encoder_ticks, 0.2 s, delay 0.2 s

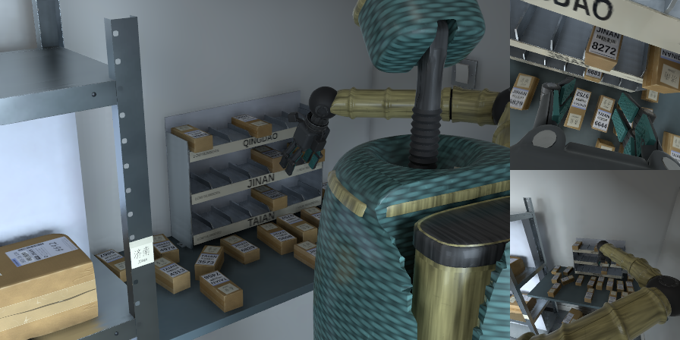R joints 100 49 79 96 -102 -64 41, 898 -250 216, 46 8 -88, 18 -98 0, 74. Torso joints 641. Base. Camera -758 664 910, 85 -40 -35, -43 -90 -1
3187,2604,2950,3139,891,1318,2512,74,641,0,0,2048

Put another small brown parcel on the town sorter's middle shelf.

3183,2710,2931,3273,847,1321,2562,74,641,0,0,2048
